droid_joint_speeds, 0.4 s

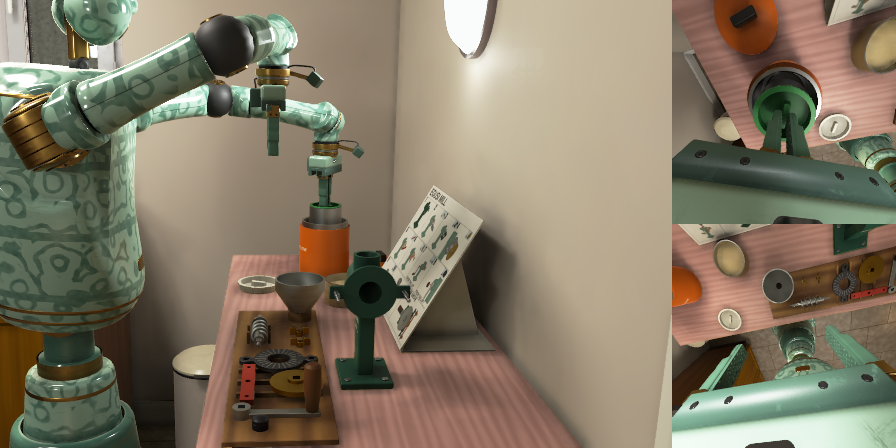R joints 122 8 -93 87 -100 113 -138, 412 19 377, 0 0 -100, 0 -100 0, 110. L joints 105 49 -111 70 130 -95 19, 554 395 195, 0 0 -100, -48 -88 0, 8. Torso joints 390. Base. Camera 382 -1408 530, 11 97 -21, 99 -11 2

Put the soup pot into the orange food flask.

[0.00, 0.00, 0.00, 0.00, 0.00, 0.00, 0.00, 0.00, -0.29, -0.04, 0.04, -0.08, -0.21, 0.30, -0.13, 1.00, 0.000, 0.000, 0.000, 0.000]
